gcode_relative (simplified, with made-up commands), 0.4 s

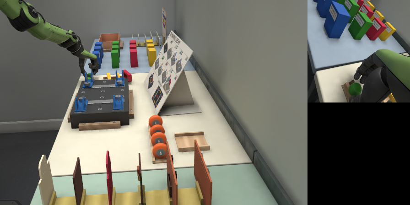R 509 -487 37, 0 0 -100, 69 -73 0, 35, tips 15 22 125, 24 71 125, 6 72 126, -10 40 66. Base. Camera -1132 -809 566, 92 0 -39, -1 -100 -3

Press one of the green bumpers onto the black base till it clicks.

G91 G1 X0.1 Y0.1 Z-4.5 A0.0 B0.1 C0.3 S34.8
